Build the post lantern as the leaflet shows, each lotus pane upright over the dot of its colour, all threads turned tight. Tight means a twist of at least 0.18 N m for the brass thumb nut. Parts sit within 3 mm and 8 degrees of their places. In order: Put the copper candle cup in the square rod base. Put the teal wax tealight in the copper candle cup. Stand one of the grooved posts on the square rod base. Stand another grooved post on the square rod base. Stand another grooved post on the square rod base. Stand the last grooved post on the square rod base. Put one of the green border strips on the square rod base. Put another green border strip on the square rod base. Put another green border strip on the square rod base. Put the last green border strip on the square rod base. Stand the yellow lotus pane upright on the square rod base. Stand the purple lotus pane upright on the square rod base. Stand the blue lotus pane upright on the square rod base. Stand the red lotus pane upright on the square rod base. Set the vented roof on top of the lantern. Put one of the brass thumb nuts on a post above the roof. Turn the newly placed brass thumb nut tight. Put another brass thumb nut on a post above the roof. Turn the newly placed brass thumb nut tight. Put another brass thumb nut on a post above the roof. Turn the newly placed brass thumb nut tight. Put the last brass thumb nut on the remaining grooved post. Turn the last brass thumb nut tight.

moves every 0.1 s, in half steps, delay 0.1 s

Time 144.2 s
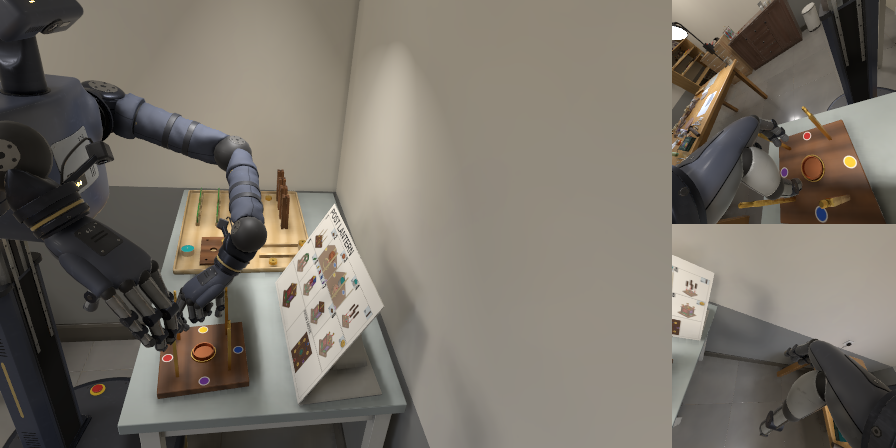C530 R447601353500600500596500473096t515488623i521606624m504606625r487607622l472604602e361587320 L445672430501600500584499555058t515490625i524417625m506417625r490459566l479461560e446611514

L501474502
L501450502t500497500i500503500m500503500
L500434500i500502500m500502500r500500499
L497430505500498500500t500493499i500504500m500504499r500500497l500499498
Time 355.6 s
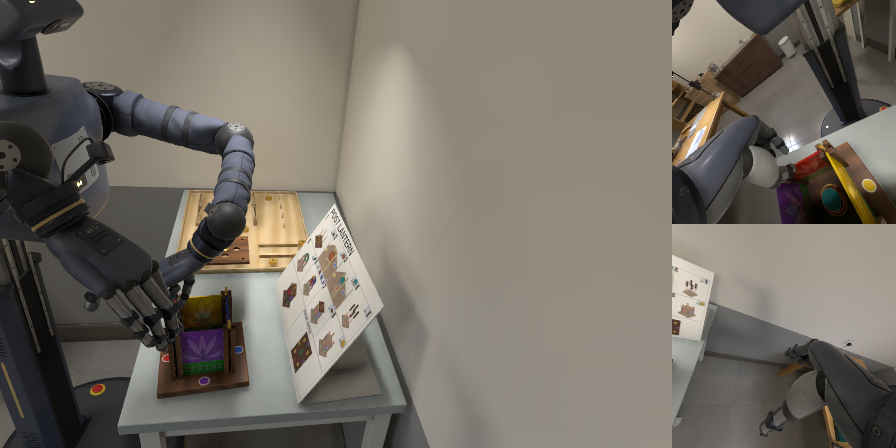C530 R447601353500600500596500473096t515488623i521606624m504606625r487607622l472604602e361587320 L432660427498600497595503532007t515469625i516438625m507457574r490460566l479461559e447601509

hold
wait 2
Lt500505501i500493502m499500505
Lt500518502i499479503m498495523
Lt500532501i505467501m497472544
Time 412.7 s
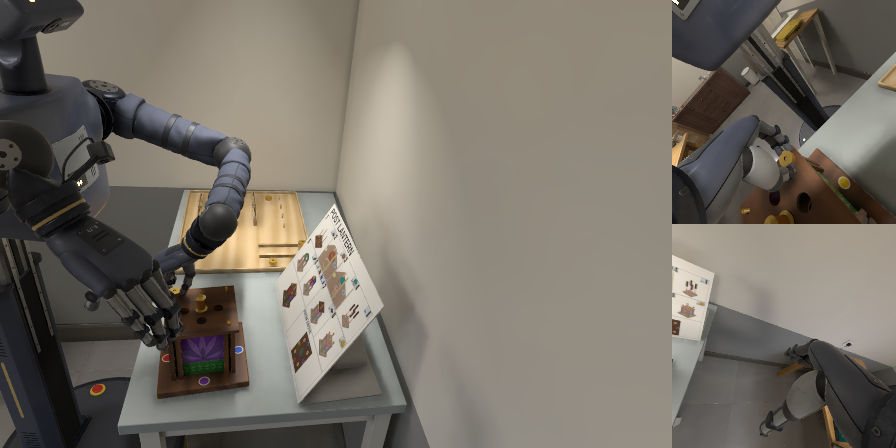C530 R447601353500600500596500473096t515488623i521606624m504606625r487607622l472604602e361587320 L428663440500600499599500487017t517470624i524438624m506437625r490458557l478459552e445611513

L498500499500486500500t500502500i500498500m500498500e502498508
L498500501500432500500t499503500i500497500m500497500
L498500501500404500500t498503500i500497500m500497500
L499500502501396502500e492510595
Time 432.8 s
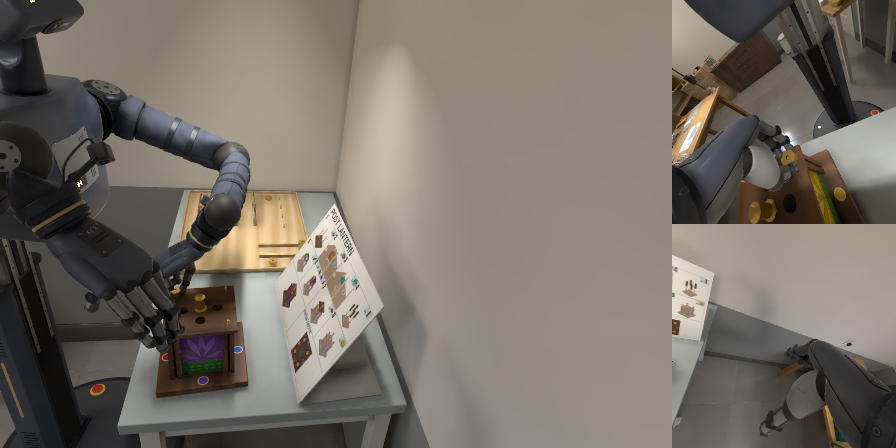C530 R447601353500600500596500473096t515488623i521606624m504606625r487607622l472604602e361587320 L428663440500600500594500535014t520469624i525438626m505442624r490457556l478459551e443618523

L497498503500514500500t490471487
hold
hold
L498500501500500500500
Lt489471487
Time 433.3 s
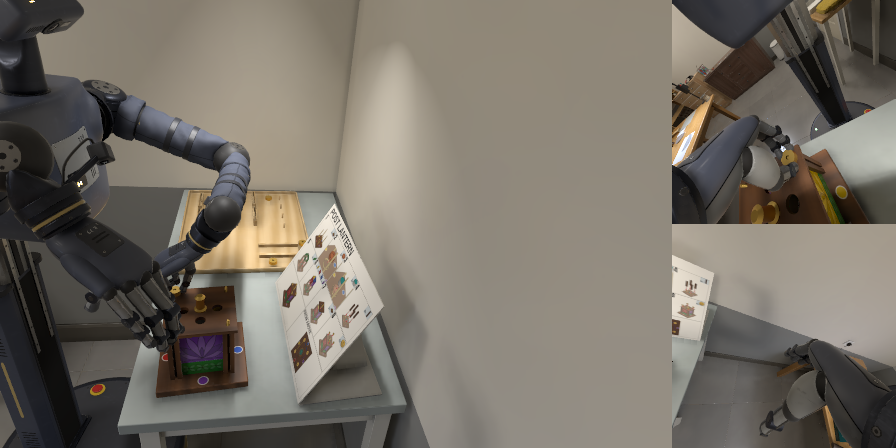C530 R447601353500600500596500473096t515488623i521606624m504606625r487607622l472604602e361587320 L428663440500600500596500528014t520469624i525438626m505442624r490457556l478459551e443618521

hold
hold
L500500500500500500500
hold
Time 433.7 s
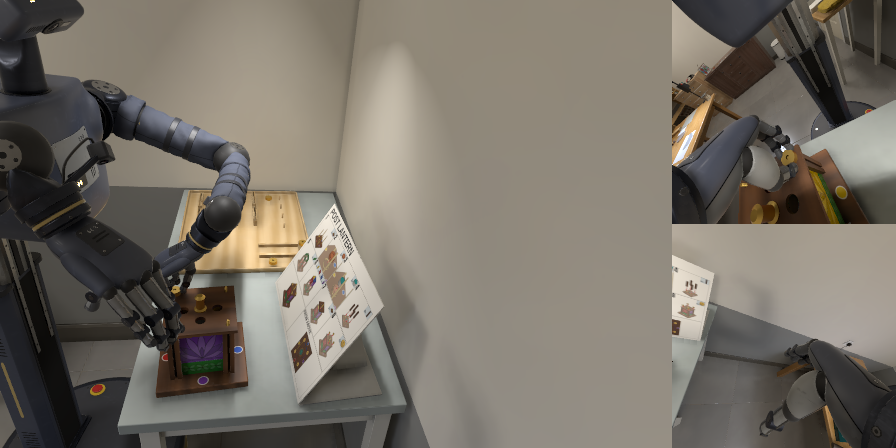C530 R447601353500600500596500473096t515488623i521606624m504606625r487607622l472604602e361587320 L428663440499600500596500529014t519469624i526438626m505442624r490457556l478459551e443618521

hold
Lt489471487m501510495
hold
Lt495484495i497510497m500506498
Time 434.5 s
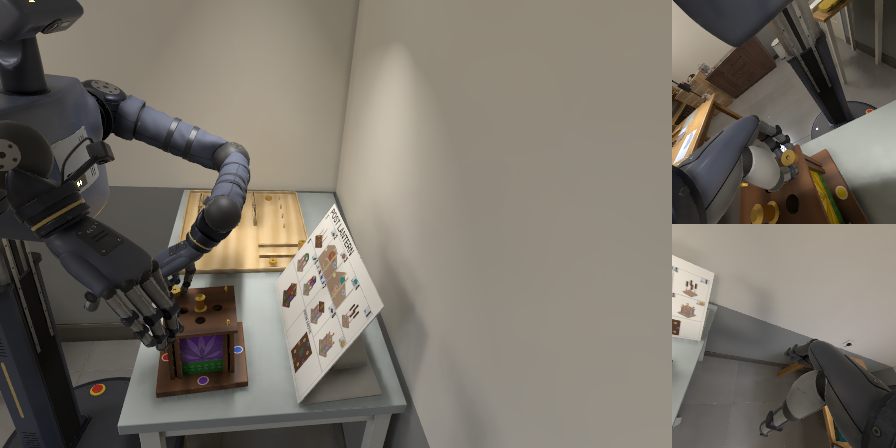C530 R447601353500600500596500473096t515488623i521606624m504606625r487607622l472604602e361587320 L428663440500600500596501530018t519471625i526436626m504440625r490457556l478459551e443618521

Lt498506500i500493500m500491500r500501502l500501502
Lt497506500i499494500m501489500r500502503
Lt498503500i498497499m501493500r500503504l500502505
Lt498501500r500501506l500501503
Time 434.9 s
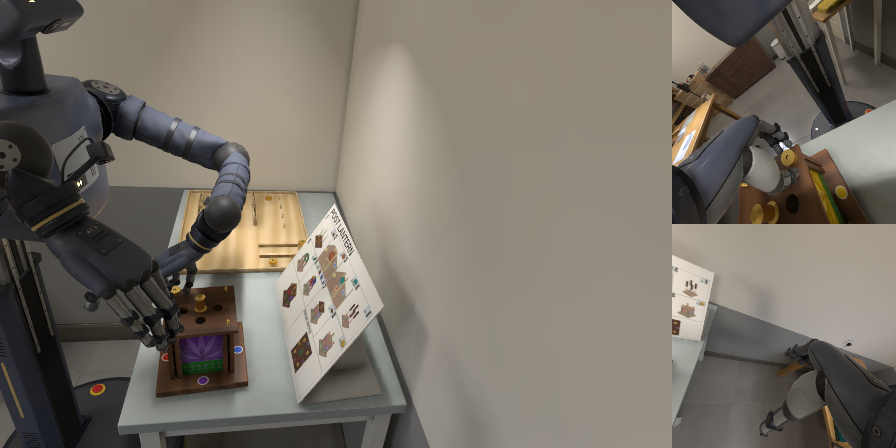C530 R447601353500600500596500473096t515488623i521606624m504606625r487607622l472604602e361587320 L428663440499600500596500529030t517476624i526430626m505432625r490458558l478459553e443618521

Lr500501505
Lm501500500r500500504l501500502
hold
Lr500500502
Lt500499500l500500502
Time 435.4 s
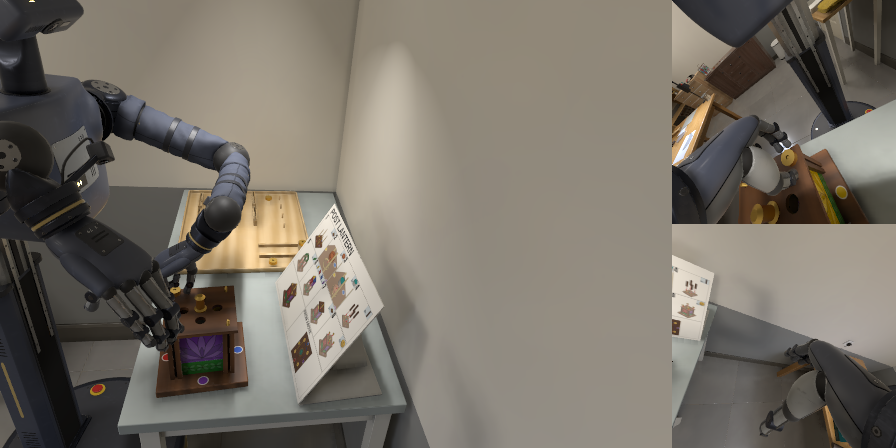C530 R447601353500600500596500473096t515488623i521606624m504606625r487607622l472604602e361587320 L428663440500600500596500529033t515477625i524430625m506429625r490460565l479461557e443618521

hold
L498488501500502500500t500501500i500499500m500499500l500500502
L497468503502504499500
L501450510
L510446522499498498500
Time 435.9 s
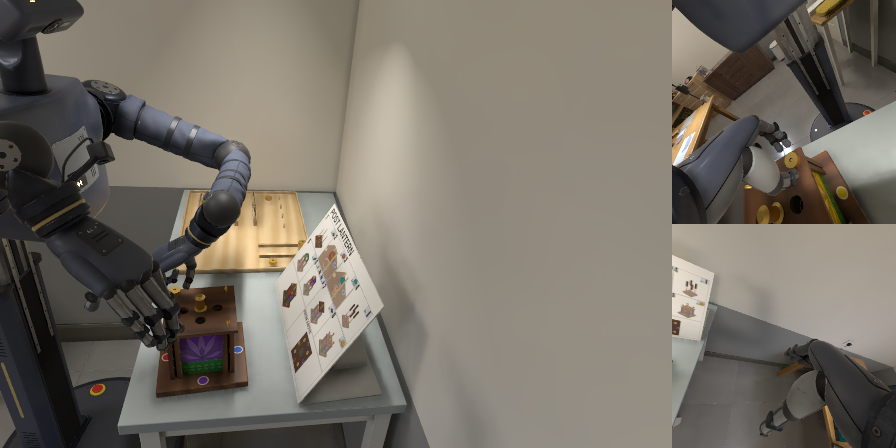C530 R447601353500600500596500473096t515488623i521606624m504606625r487607622l472604602e361587320 L428658441500600501596500527034t515478624i524429625m506428625r490460566l479461560e444616521

L521456542500494500500
L536476569500494500500
L545494587500492500500e488488582
L547506593500490500500e481492586
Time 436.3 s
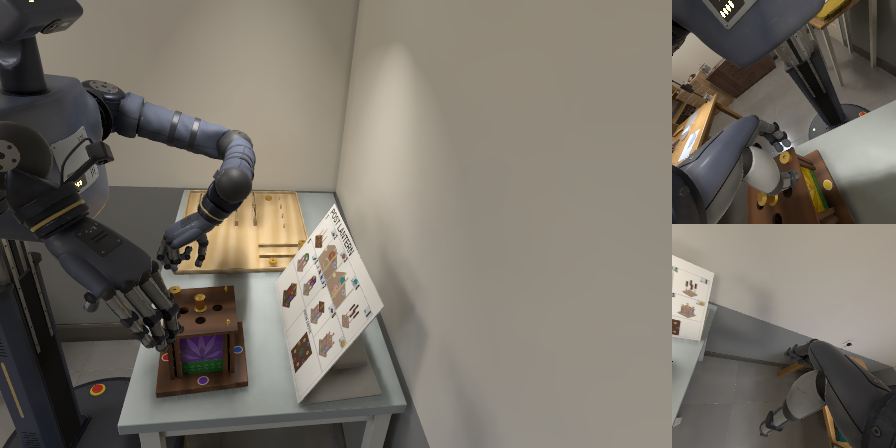C530 R447601353500600500596500473096t515488623i521606624m504606625r487607622l472604602e361587320 L434651452500600500595499531035t515478624i524429625m506428625r490460566l479461560e444612529

L547514593501490502500e475498581
L546520591501492502500e471502573
L546522591502490499500e470500568
L546524591502490499500e469498564
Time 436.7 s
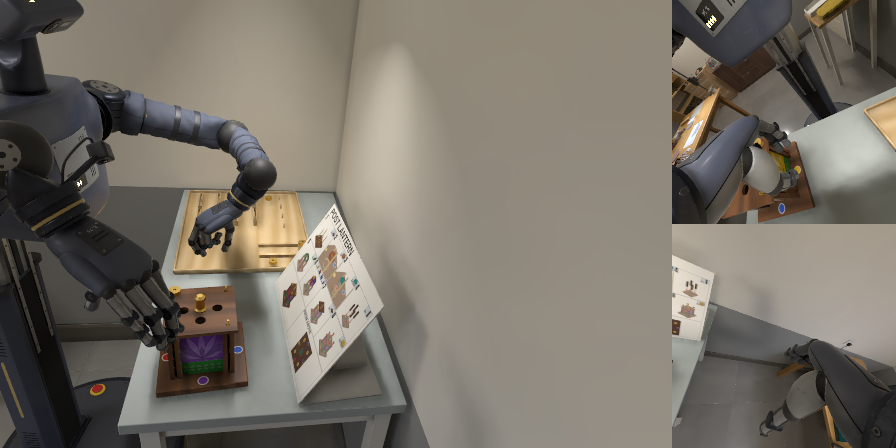C530 R447601353500600500596500473096t515488623i521606624m504606625r487607622l472604602e361587320 L444654472500600500593500538035t515478624i524429625m506428625r490460566l479461560e439611547

L546524591500490500500
L546524591500490500500
L546524591502490499500
L546528589502490499500
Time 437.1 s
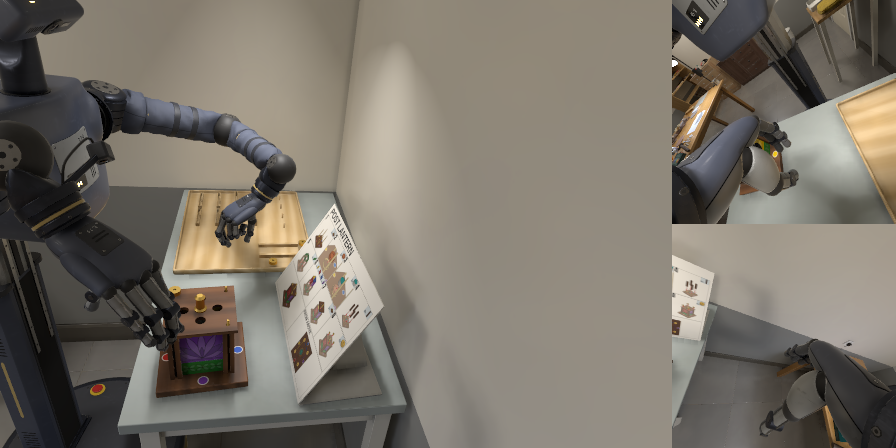C530 R447601353500600500596500473096t515488623i521606624m504606625r487607622l472604602e361587320 L453659490500600500590500544035t515478624i524429625m506428625r490460566l479461560e432611560

L545530587502490499500
L545536585500490500500e480494526
L544542584500490500500
L542550582501490498500
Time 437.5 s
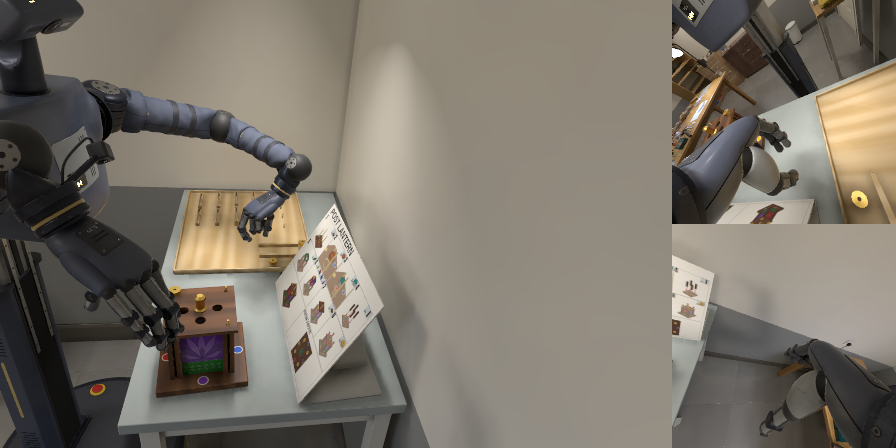C530 R447601353500600500596500473096t515488623i521606624m504606625r487607622l472604602e361587320 L463666509499600500586501551035t515478624i524429625m506428625r490460566l479461560e426611567

L536562573502490499500
L533572562502490499500
L524578545501492498500
L516574529499494498500
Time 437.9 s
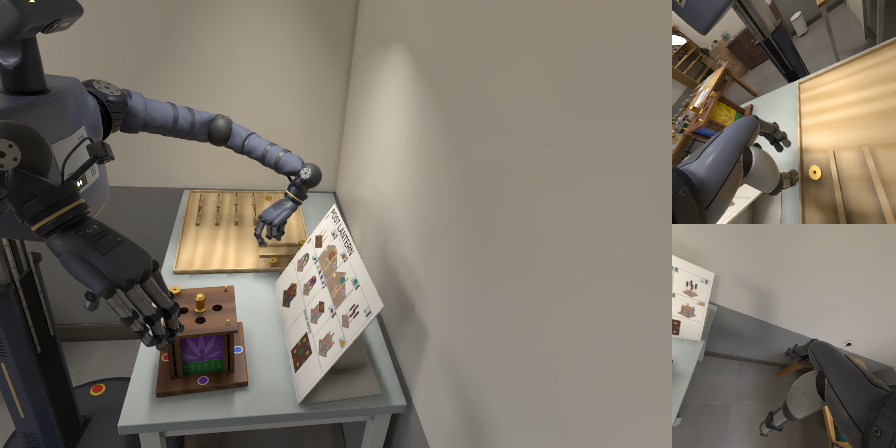C530 R447601353500600500596500473096t515488623i521606624m504606625r487607622l472604602e361587320 L472681526499600500581500558035t515478624i524429625m506428625r490460566l479461560e425615567

L508562514500496500500
L502544506
L501526502501498498500
hold
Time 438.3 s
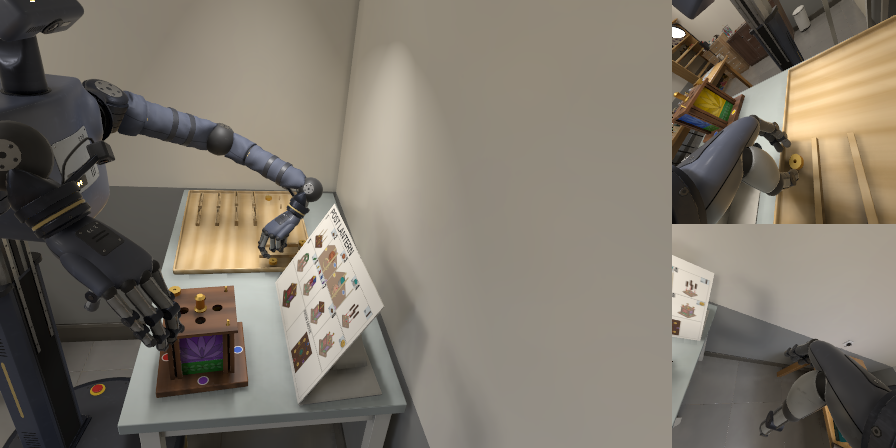C530 R447601353500600500596500473096t515488623i521606624m504606625r487607622l472604602e361587320 L473693529499600500580500561035t515478624i524429625m506428625r490460566l479461560e425620563

hold
hold
L500500500
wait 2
L498510499
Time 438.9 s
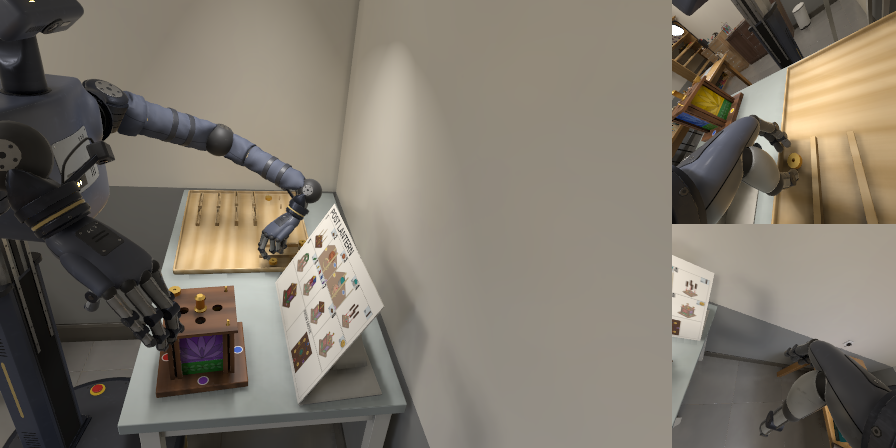C530 R447601353500600500596500473096t515488623i521606624m504606625r487607622l472604602e361587320 L473694529500600501579499561035t515478624i524429625m506428625r490460566l479461560e425621563

L497520497
L499524496
L500522500t500497500i500503500m500503500e506504490
L498520501t500495499i500501500m500501500e504502493
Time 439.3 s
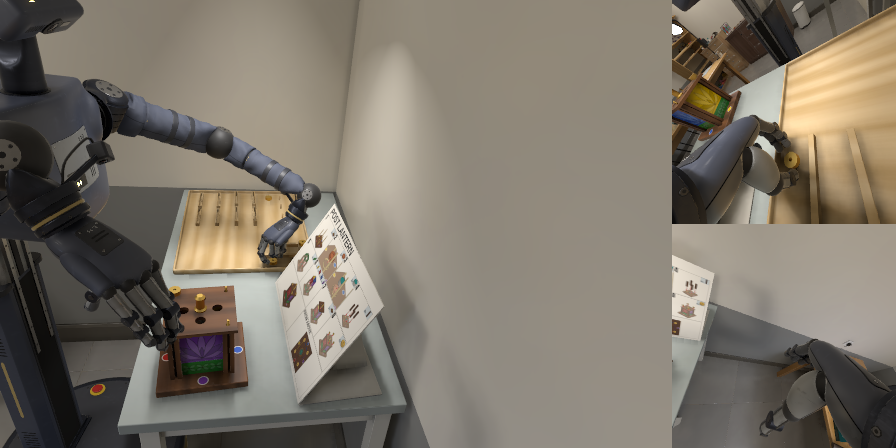C530 R447601353500600500596500473096t515488623i521606624m504606625r487607622l472604602e361587320 L473698529500600500579500561035t515478624i524429625m506428625r490460566l479461560e425622562

L500514500t500497500i500502500m500502500
Lt500495499i500501500m500502500
L500502500t500490498i499505499m500505499r500500497l500500498
Lt500499500i499500500m500501500r499500500l501500500
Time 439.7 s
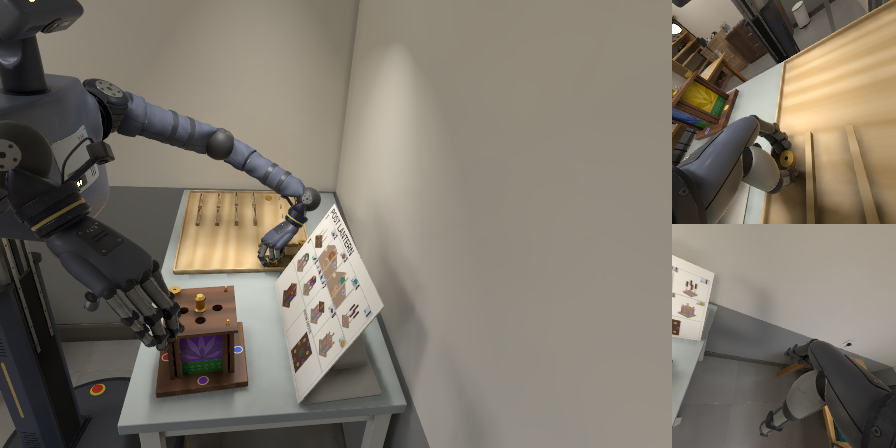C530 R447601353500600500596500473096t515488623i521606624m504606625r487607622l472604602e361587320 L473700529500600500579500561028t515474624i524431625m506431625r490460566l479461560e426623561

Lt500496499i500503499m500502499r500500499l500500499
Lt501491498i500505499m500504499r500499498l500500498
Lt501486496i500508499m499507498r500500497l500500497
Lr500500497
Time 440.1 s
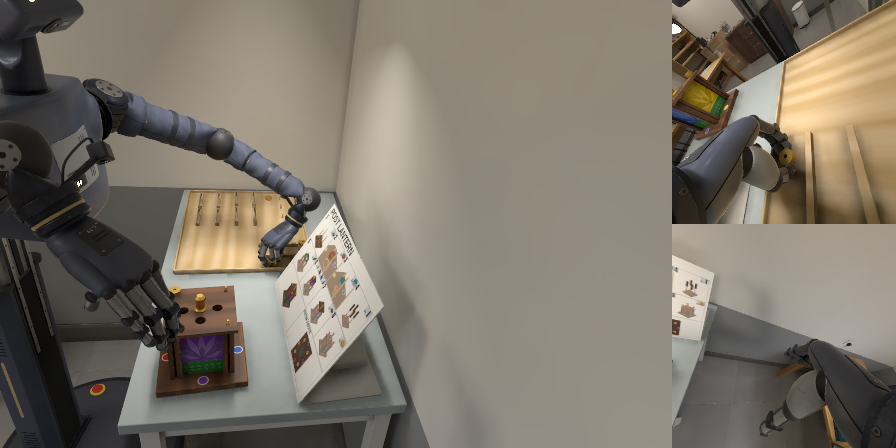C530 R447601353500600500596500473096t515488623i521606624m504606625r487607622l472604602e361587320 L473700529500600500579500561019t516468623i524434625m506434624r490459563l478461558e426623561

Li499508498m500506498r500500497l501499498
Lt501488497m500506498l501499498
Lt501493498i499506498m500504499r500500497l501499498
Li499505499r500499497l500500498
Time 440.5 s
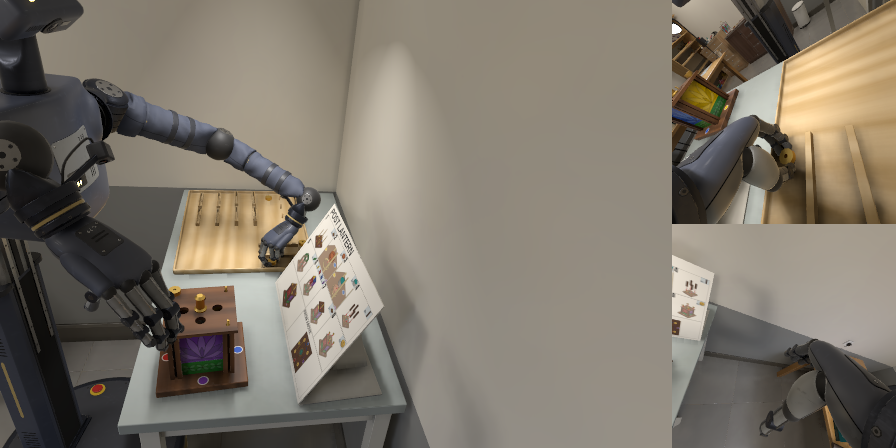C530 R447601353500600500596500473096t515488623i521606624m504606625r487607622l472604602e361587320 L473700529500600500579500561018t515468623i524435625m506435624r490459560l479460555e426623561

L500496500500498500500t501492498l500500498
L500474500500496500500m500503499r500499498l500500498
L499450498500492500500
L495426489498480501500
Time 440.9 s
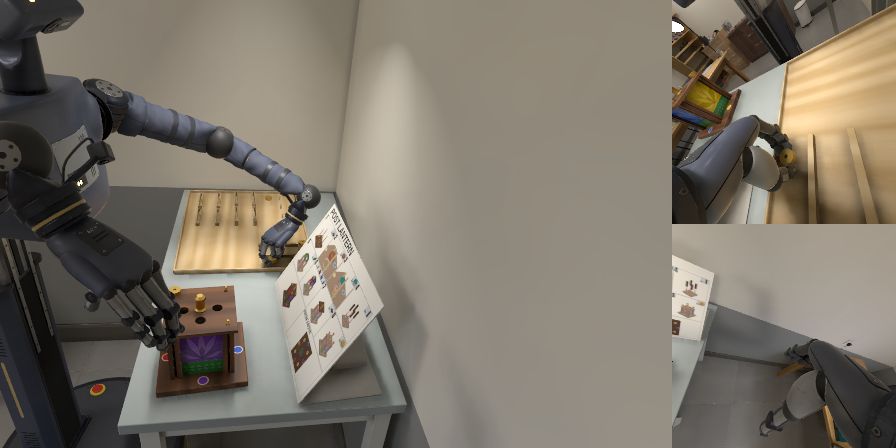C530 R447601353500600500596500473096t515488623i521606624m504606625r487607622l472604602e361587320 L473697529500600501578499563019t516468623i524434625m506435624r490459557l479460552e425622562

L492412477500468500500t500491498i499506499m500504499r499499499l500499499
L489412464500464500500t501490497e476466543
L483424451499462502500e478470537
L479436441499462502500t501489497i499507498m500505499r500499499
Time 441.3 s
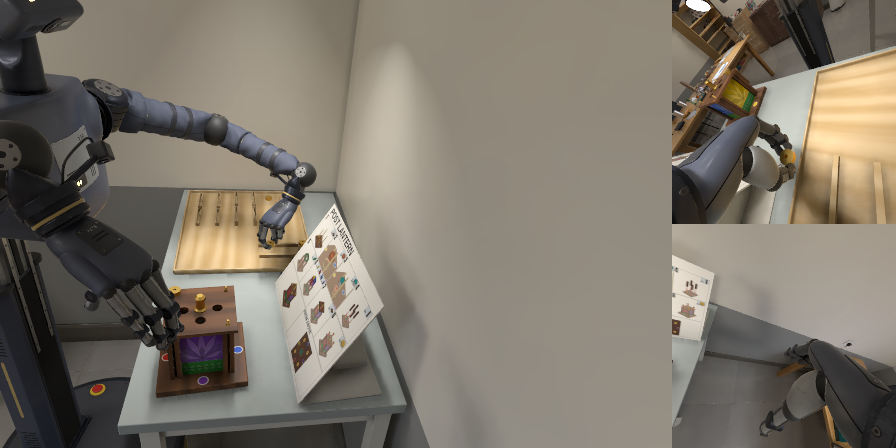C530 R447601353500600500596500473096t515488623i521606624m504606625r487607622l472604602e361587320 L471679523500600501561499579018t515468624i524435625m506435625r490458556l478459551e421616571

L478446438500462500500t501488496i499508497m500506498
L479454435500462500500t501486496i499509497
L479458433498462501500
L477464434498462501500t501488497i499507498m500505498
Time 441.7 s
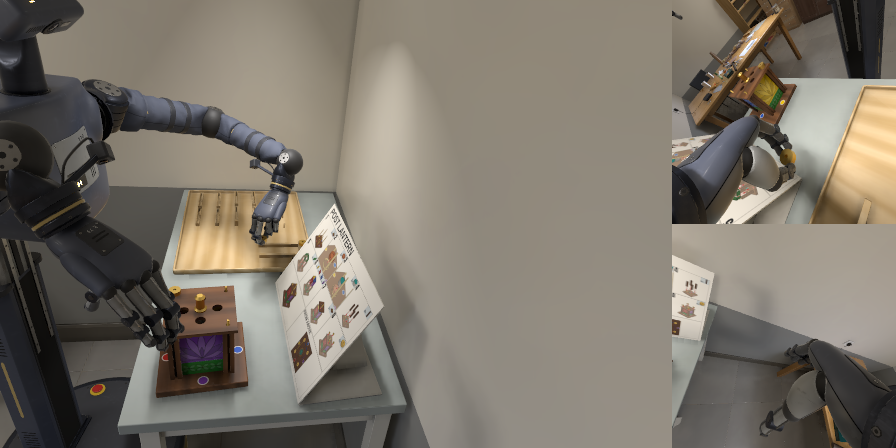C530 R447601353500600500596500473096t515488623i521606624m504606625r487607622l472604602e361587320 L466667509500600501537499593018t515468624i524435625m506436625r490457556l478459551e417612576

L476468432500462500500t501487496i499508498
L478470431500462500500t501488496i499507498
L478472431498462501500t501491498i499506499m500503499e504488501
L476476432498462501500t501490497
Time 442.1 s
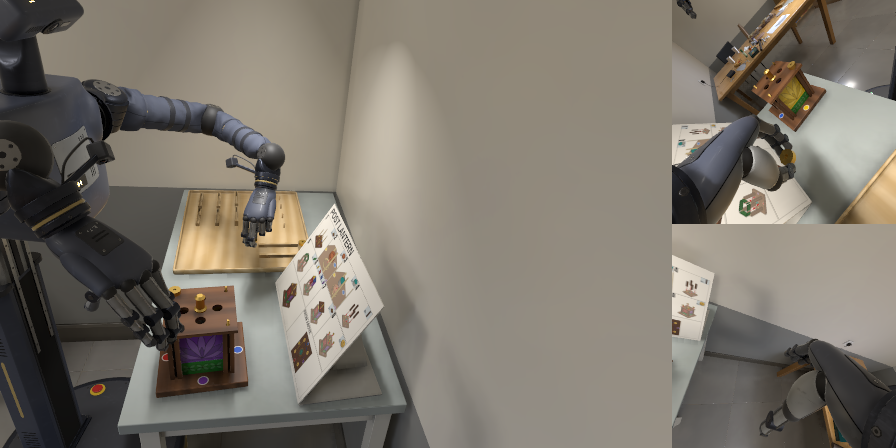C530 R447601353500600500596500473096t515488623i521606624m504606625r487607622l472604602e361587320 L461660494500600501509499600018t515468624i524435625m506436625r490457556l478459551e416611578

L476476432498462501500
L476478432500462500500t501491497i499506498
L477478434500462500500
L476478432500462500500t501489497i499507498m500505498
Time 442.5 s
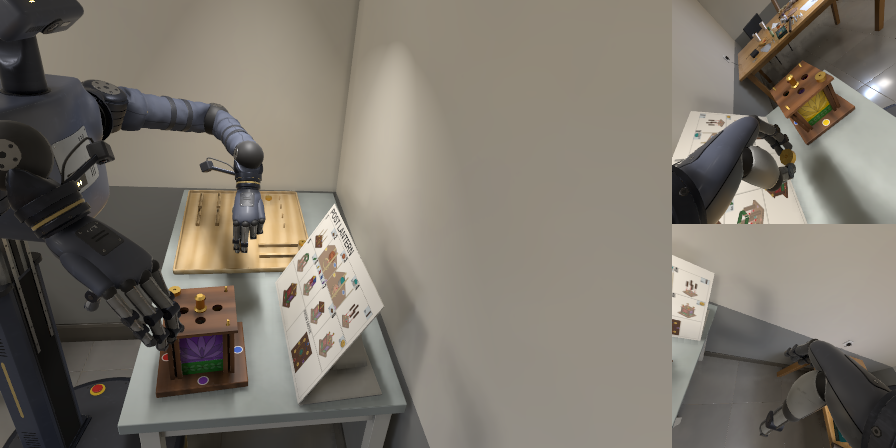C530 R447601353500600500596500473096t515488623i521606624m504606625r487607622l472604602e361587320 L457656481500600501484499599018t515468624i524435625m506436625r490457556l478459551e419609575

L476480432500460500500t501487496i499508498
L478480431498460501500t501485496m500506498
L478480431498462501500t501486496
L476480432500462500500t501485495i498510497m500507497
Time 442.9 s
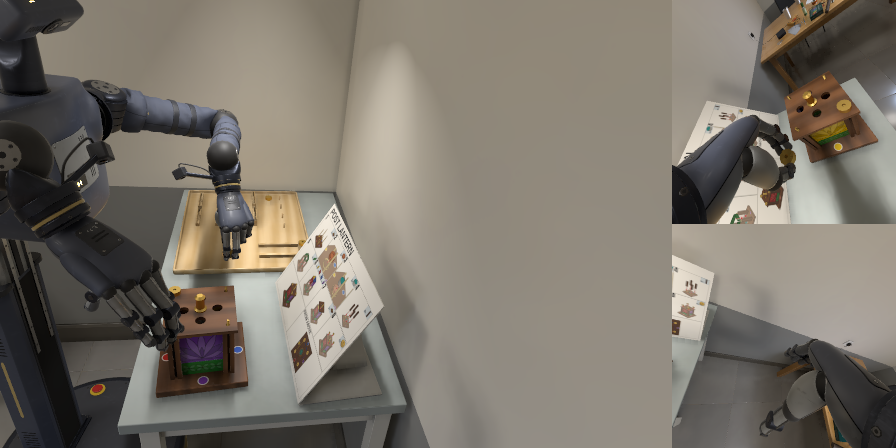C530 R447601353500600500596500473096t515488623i521606624m504606625r487607622l472604602e361587320 L452652466499600500457500590018t515468624i524435625m506436625r490457556l478459551e427611567

L476480430500462500500
L475482428500462500500
L475482426500462500500
L475484426500460500500e540500384
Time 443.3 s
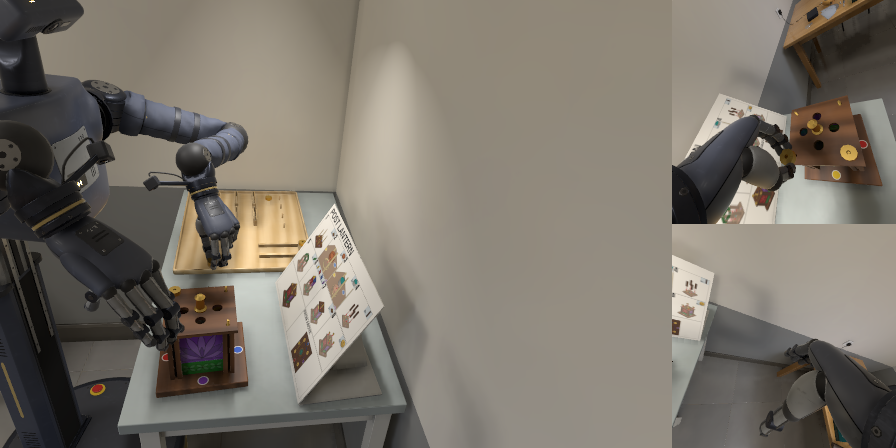C530 R447601353500600500596500473096t515488623i521606624m504606625r487607622l472604602e361587320 L446647449499600500430500572018t515468624i523435625m506436624r490457556l478459551e437614549

L474486424502462499500
L473490420502462499500
L473494418500462500500e510498371
L470504417500462500500t501487496i499509497m500505498e507472376
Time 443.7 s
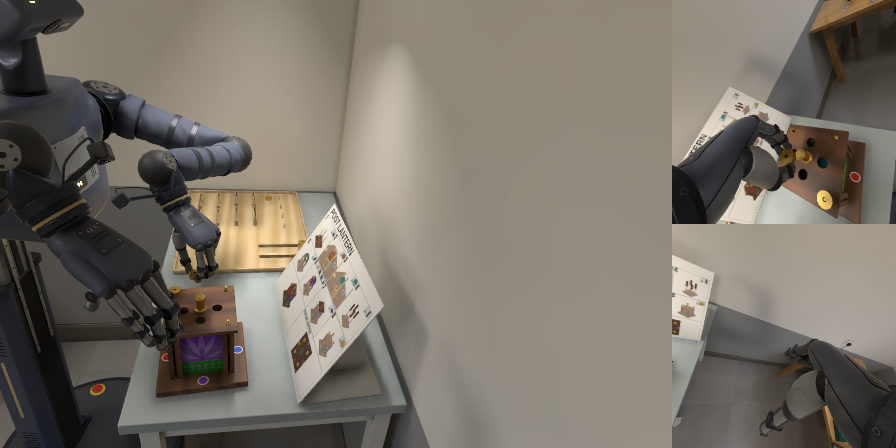C530 R447601353500600500596500473096t515488623i521606624m504606625r487607622l472604602e361587320 L441645432499600500413499549018t515468624i523435625m506436624r490457556l478459551e444614523

L471516419499464498500t502485495i499510497m500506498e502450382
L477532434499468498500e494464404
L484544455500472500500e484500430
L492542477500480500500e486518460
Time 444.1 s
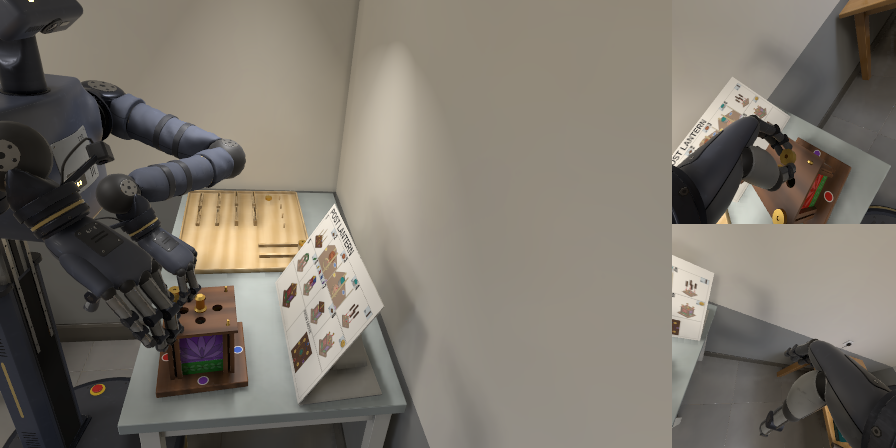C530 R447601353500600500596500473096t515488623i521606624m504606625r487607622l472604602e361587320 L435650416500600500403500525018t515468624i524435625m507436625r490457556l478459551e445607498

L496532493500488500500t501488497i498508498m500505499e491516482
L500518500498494501500t501489497m500504499
Lt501490497i499507498
L500500500500500500500
